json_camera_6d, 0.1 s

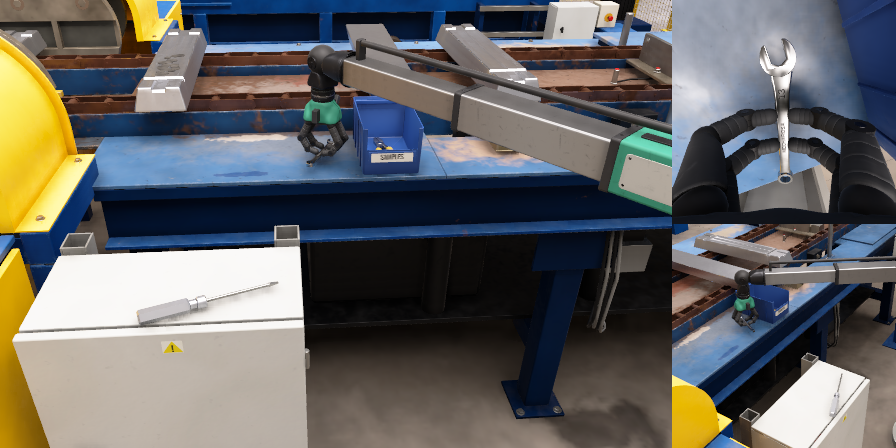R -34 -185 1606, -1 86 51, 92 20 -33, 9, tips 18 -13 130, 18 12 130, -18 11 130, -18 -12 130. Camera 1644, 0 -86 -52
{"arm": {"position": [-0.034, -0.185, 1.606], "rotation": [0.388, -0.471, 0.792, 0.921, 0.204, -0.331], "gripper": 0.009, "thumb": [0.018, -0.013, 0.130], "index": [0.018, 0.012, 0.130], "middle": [-0.018, 0.011, 0.130], "ring": [-0.018, -0.012, 0.130]}}

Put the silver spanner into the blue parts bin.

{"arm": {"position": [-0.034, -0.209, 1.591], "rotation": [0.388, -0.472, 0.792, 0.922, 0.204, -0.330], "gripper": 0.000, "thumb": [0.018, -0.012, 0.129], "index": [0.018, 0.008, 0.128], "middle": [-0.018, 0.007, 0.128], "ring": [-0.018, -0.007, 0.128]}}
